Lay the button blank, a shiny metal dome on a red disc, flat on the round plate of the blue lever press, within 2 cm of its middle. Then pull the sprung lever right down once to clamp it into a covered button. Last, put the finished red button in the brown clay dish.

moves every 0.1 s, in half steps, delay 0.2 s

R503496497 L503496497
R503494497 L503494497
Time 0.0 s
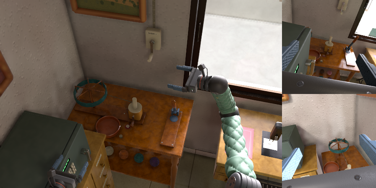C550 R529778505410515541540491591110e619880523 L418810413528517594596501472110e450895294

R503488497e499498499 L503488497e502492507
R501478496e499490499 L501480496e502482507
R501468496e497480497 L501470496e502472507
R504462496e497476497 L503462497e502466507
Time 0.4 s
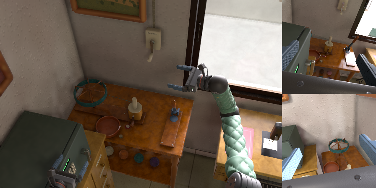C550 R529777505410515541540491591110e619879523 L418809413528518594596500472110e450894294

R503456497e499468499 L503454497e500458508
R503446497e501456501 L501446499e499450507
R501442496e504450501 L501444496e497448509
R503446494e503456500 L503448497e499452507
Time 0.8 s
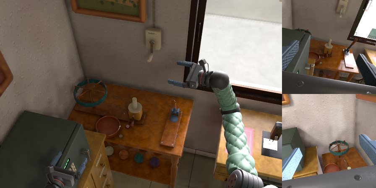C550 R529769505410515541540491591110e619872523 L418801413528518594596501472110e450887294

R501452496e499462499 L503452497e500454508
R503454497e497466497 L501454499e502456507
R503454497e497466497 L501454496e502456507
R503450497e497462497 L501452496e502454507
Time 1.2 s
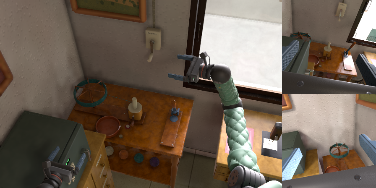C550 R529759505410515541540491591110e620861524 L418791413528518594596501472110e450877294

R501448496e499460499 L504448496e500452508
R501450496e499462499 L503450497e500452508
R503450497e499462499 L503450497e500452508
R503452497e497464497 L500454497e502456507
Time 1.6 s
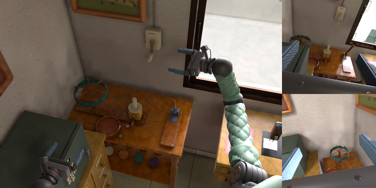C550 R528749505410515541540491591110e620852524 L418781413528518594596501472110e450868294

R503450497e499462499 L501450496e500454508
R503454494e499466499 L503454497e500456508
R503454494e499466499 L503454497e500456508
R503452497e499464499 L503452497e500456508
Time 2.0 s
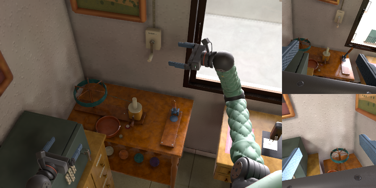C550 R529740505410515541540491591110e620843524 L418772413528518594596500472110e450858294

R503456497e497468497 L501456496e502458507
R503452497e499462499 L503452497e500454508
R503452494e499464499 L503454497e502456507
R501452496e499464499 L504452496e500456508
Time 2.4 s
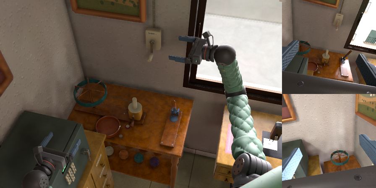C550 R529732505410515541540491591110e620834524 L418764414528518594596500472110e450850294

R501458496e497470497 L501458496e502460507
R503454497e499464499 L501454496e500456508
R504456496e499468499 L501458496e500458508
R504458496e499470499 L504458496e502460510
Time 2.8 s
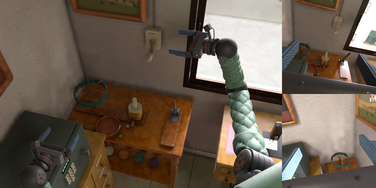C550 R528723505410515541540491591110e620825524 L418755414528518594596501472110e450841294

R501458496e497470497 L503458497e502460510
R503454497e499466499 L503454497e500456508
R503456497e499466499 L501456496e500458508
R504456496e499468499 L501458496e500460508
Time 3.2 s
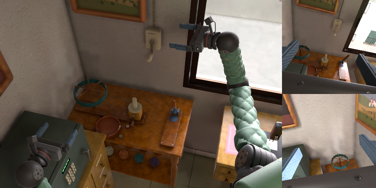C550 R528715505410515541540491591110e620817524 L418746414528518594596501472110e450833294

R503458494e497470497 L503458497e502460510
R503464494e494478495 L503464497e504464507
R501474496e494488495 L504474496e504472507
R503484497 L501484496
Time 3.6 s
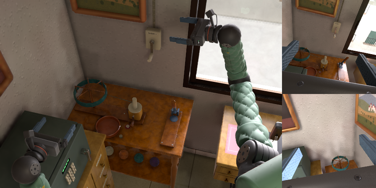C550 R529707505410515541540491591110e620809524 L418738414528518594596501472110e450825294

hold
hold
hold
L504494496
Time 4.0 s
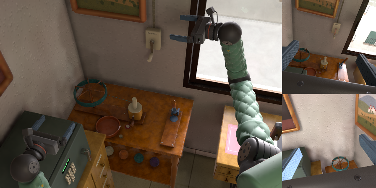C550 R529705505410515541540491591110e619806523 L418736414528518594596500472110e451821294

hold
R501500496500500500460
R494520500500500497460
R485548505497500494460
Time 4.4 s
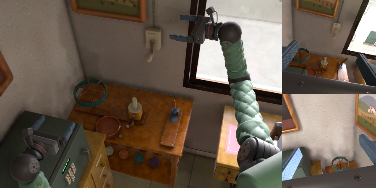C550 R529704505410515541540491591110e619806523 L418736414528518594596501472110e450821294

R475576512494500492460
R468596517494502489460
R465604517494502489464
R466606515494502489500
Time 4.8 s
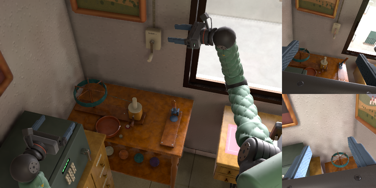C550 R524717508411520541540492591070e617814521 L418736413528518594596501472110e450821294

R468608517493500487500
R469604515493500487500
R468608517494500489500
R466610515494502489500
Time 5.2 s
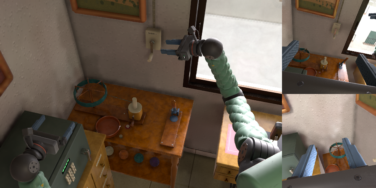C550 R517739512413529540540493591040e615832514 L418736414528518594596500472110e450821294

R466610515494502489500
R468608514493502487500
R469608512494500489500
R469608512494500489500
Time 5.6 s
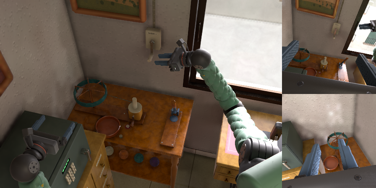C550 R510762516416538540541494591034e617848505 L418736413528518594596501472110e450821294

R471610514494502489500
R472610512493502487500
R472612509493502487500
R472608509493500487500
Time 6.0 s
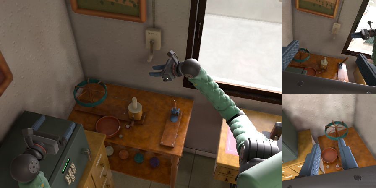C550 R504782519419545538540495591034e621859496 L418736414528518594596501472110e450821294

R473608508493500487500
R475610506493500487500
R476610505493502487500
R476612505494502486500
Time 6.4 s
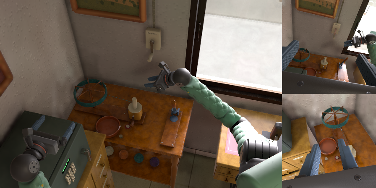C550 R497809522425555536541497591034e626867489 L418736414528518594596501472110e450821294

R476612505494502486500
R479610502493500487500
R479614499493500487500
R482612499493502487500
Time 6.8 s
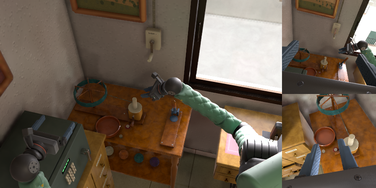C550 R491833523431564534541497591034e629871484 L418736414528518594596501472110e450821294

R479612499494502489500e488524475
R479612499494500489500e484524474
R477610498495500490500
R476612499495502490500
